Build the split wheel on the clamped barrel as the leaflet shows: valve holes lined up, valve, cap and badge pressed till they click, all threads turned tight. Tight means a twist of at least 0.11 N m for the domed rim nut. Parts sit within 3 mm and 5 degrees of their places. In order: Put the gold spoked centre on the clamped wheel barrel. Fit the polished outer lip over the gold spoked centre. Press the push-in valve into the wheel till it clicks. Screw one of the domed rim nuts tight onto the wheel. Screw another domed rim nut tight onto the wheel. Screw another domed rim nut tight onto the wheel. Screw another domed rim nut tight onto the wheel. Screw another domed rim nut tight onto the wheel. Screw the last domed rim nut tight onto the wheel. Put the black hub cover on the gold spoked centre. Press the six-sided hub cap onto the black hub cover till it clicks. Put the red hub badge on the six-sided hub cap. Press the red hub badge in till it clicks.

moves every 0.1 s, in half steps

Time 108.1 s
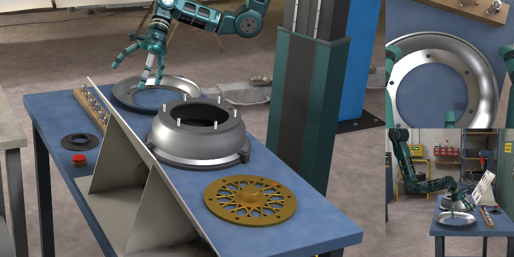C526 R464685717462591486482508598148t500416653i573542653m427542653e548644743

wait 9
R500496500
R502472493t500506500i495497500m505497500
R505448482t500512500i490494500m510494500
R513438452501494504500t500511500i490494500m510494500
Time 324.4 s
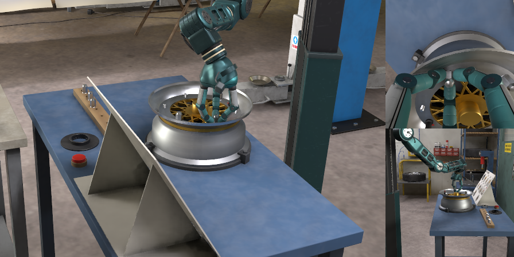C526 R520672621500600501420500560014t500485652i513507652m486508652e532615690

R501498502500622500500t500519488i476486482m526485481
R500500500500624500500t500528482i468482473m533481473
R501496498498616501500t500520488i476486482m524486482
R501488498499574502500t500506498i492495496m508495496
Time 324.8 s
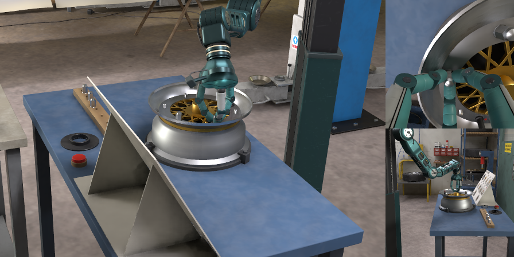C526 R520672622501600500490500599009t500487651i511506650m489506651e539626699

R501482498499520502500t500498501i501501501m499501501
R499480498498456501500t500498500i502501500m498501500
R500486500498408501500t500497500i502501499m498501499
R500496500500382500500t500496500i502501499m498501499
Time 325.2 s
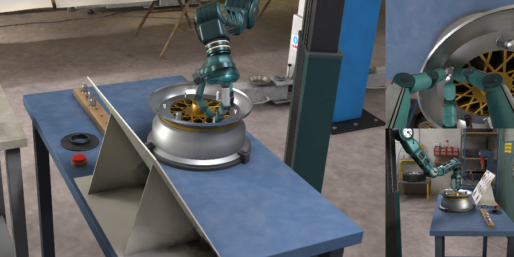C526 R521669621500600500454500589015t500484652i513508651m487508651e538624698

R499502498500376500500t500501501i500500501m501499501
R498508499499382498500t500503501
R500514500501392498500
R502512501501450498500t500501500m502499499
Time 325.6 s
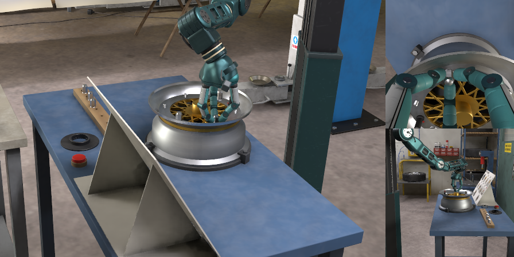C526 R520671621500600500405500530014t500485653i513508652m486508653e531612688

R501506502500536500500t500513493i485491491m517490489
R499504502500598500500t500521487i475486481m527484479
R501500502500620500500t500517490i482489487m522487485
R500498500500624500500t500518489i480488485m523486483
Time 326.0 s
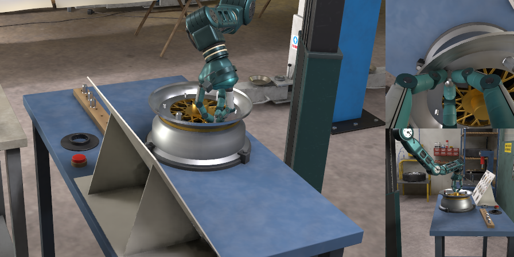C526 R520672621500600501443499582009t500487651i510506650m488507651e535620695

R502498499500624500500t500522486i475486480m528484478
R502492499498598501500t500512494i486492492m515491491
R502486499496548501500t500499500i500500501m501500500
R502482499498490501500t500499500i501500500m499500500
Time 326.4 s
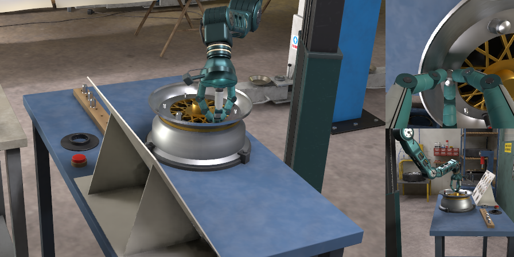C526 R520671621501600500493500600012t500486652i512507652m487507652e541627700

R502482499500438500500t500498500i501501499m499501499
R500490500501406502500t500498500i500500498m499501499
R498498501500394500500t500497500i502501499m498501500
R498506499500394500500t500497500i503502500m497502500
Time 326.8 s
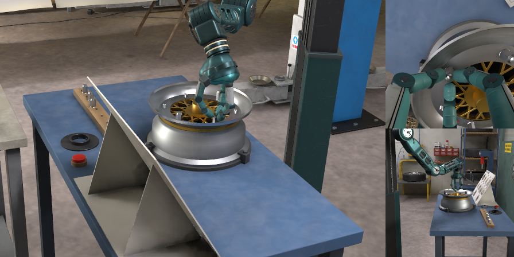C526 R520669621500600500434500575016t500483651i513507650m486508651e536621696

R499516498499392498500t500497501i504502502m497502501
R502516499499414498500t500503501i500500502m502499501
R502506501499456498500t500503501m502499501
R501500502t500504500i497498500m503498500
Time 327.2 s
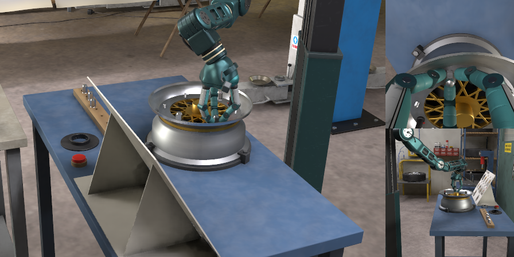C526 R521672621500600500407500536016t500485653i514508652m485508653e531612688

Rt500505500i496498500m504498500
Rt500505500i496498500m504497500
Rt500501500i501500500m501500500
Rt500512493i485491491m516491490
Rt500524484i472484477m529483476
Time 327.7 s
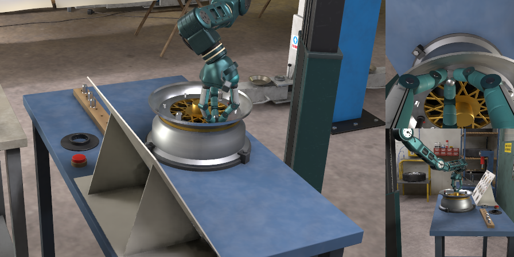C526 R521671621501600500407501536011t500487653i512507652m487507653e531612688

Rt500527481i468481472m533481471
Ri469482473
Rt500526482i469482473m533481472
Rt500527482i468482473
Rt500527481i467481472m534481471
R498498501t500528481i467481471m534480470
Rt500528480i466481470m535480469
Ri466480469m535480468
R498498501500502500500t500529479i465480468m536479467
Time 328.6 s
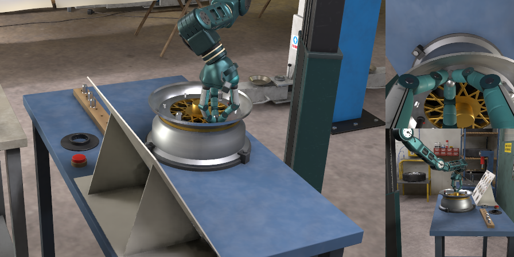C526 R521672621500600500407500536008t500489651i511506651m488507651e531612688

R498498501500512500500
R498498501500526500500
R498498501500542500500
R498498501500552500500
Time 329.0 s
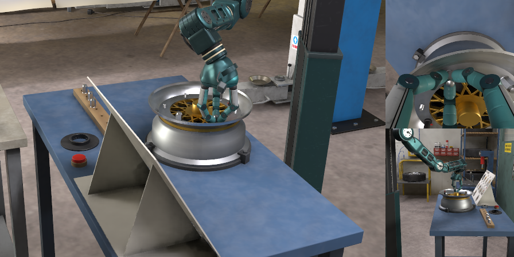C526 R521672621501600500414500552008t500489651i511506651m488507651e532615691

R498498501500556500500
R498498501500558500500
R500498500501558502500
R500498500499558502500
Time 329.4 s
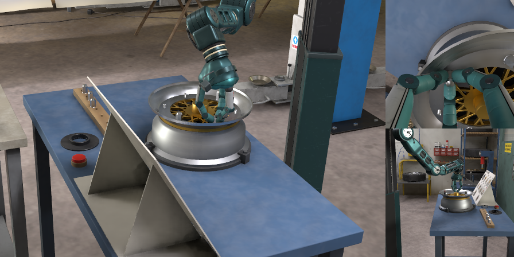C526 R521672621501600501442500581008t500489651i511506651m488507651e535621696

R500498500498558501500
R500498500500558500500
R500498500500558500500
R500498500500556500500
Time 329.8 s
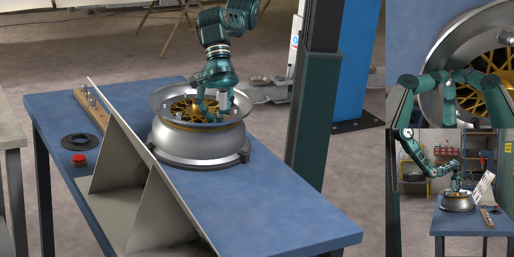C526 R520672621501600500479500598008t500489651i511506651m488507651e539626699

R500498500500536500500
hold
R500498500500504500500
hold
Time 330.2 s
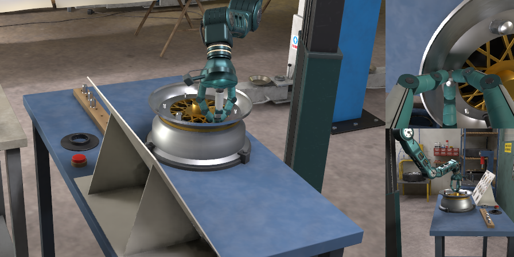C526 R520672621501600500494500600008t500489651i511506651m488507651e541626700

hold
Rt500523485i472484478m529483477
R500500500500500500500t500508496i489494494m511494494
R500498500t500499500i500500501m500500501
R500494500t500499500i501500500m499500500
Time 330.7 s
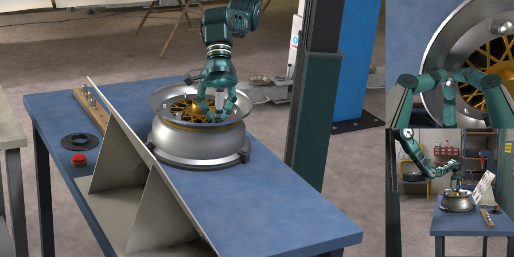C526 R520671621501600500493500600012t500487652i512507652m486508653e540626700

R496472501t500499499i501501499m499500499
R490450507498504501500t500502499i498499499m502499499
R464444525488508503500t500499499i501501499m499500499
R436456546478510509500t500494500i504502500m497502500
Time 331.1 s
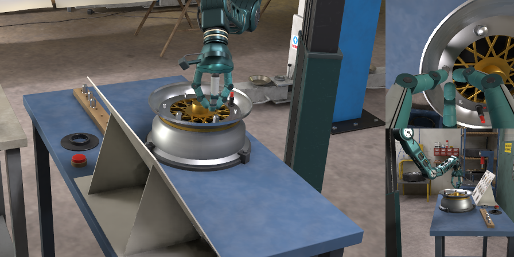C526 R516662624499600494497506600013t500487651i512507651m486508652e539627701

R417470558469512513500t500493501i505503501
R412480563463514517500
R412488563464514521500m498501501
R412494563469514522500t500499501i501501501
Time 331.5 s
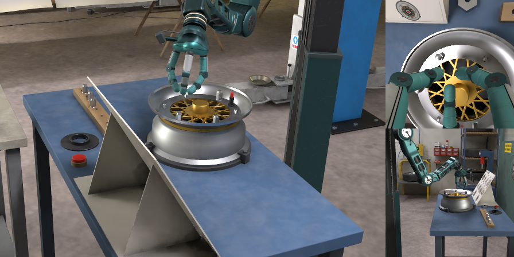C526 R497658636485594470504531595022t500481652i517510652m483510652e539636718

R414498563478514519500
R414502563489514514500
R414506563497514509500
R412510563502514506500
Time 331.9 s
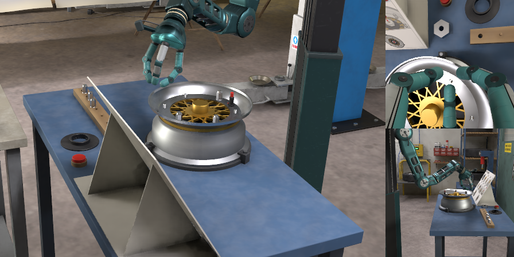C526 R479658649473590465510539592024t500480653i517510653m483510653e538639728

R415514565503514503500
R417514564503514503500
R419518565506514505500
R419522565505514503500
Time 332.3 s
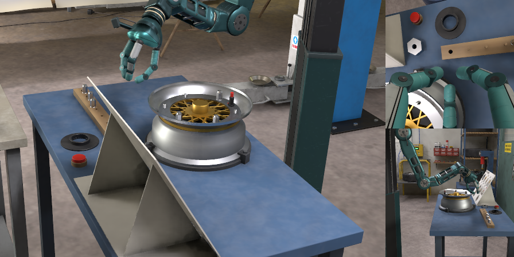C526 R461662662468590471518536591024t500480653i517510653m483510653e534639731

R419526565510514497500
R421530565515514487500
R424536566522512477500
R425542564524512470500
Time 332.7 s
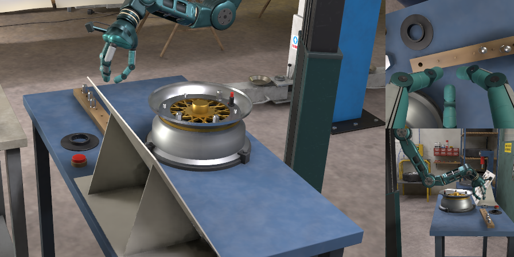C526 R445669676477596484530522593024t500480653i517510653m483510653e523635731

R430546560523512466500
R440548557521510467500
R454548549517508474500
R469550536511506482500
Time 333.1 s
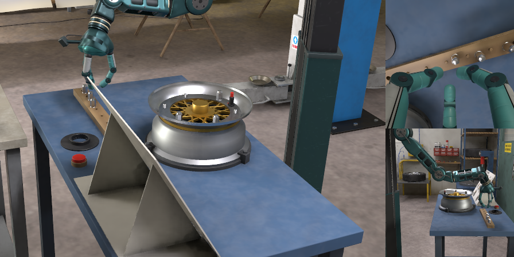C526 R434679688498600499539502592024t500480653i517510653m483510653e505623729

R483548522
R495540510501500498500
R501524502
R500508500
